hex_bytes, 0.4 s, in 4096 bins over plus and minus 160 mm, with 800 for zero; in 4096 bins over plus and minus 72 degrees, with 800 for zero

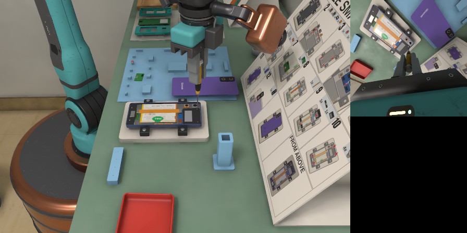R 32 384 564, 0 100 0, 58 -1 82, 15. Camera 1364, -2 66 75, 100 3 0

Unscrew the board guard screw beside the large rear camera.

7F97F58067FA7FBD1EFFF
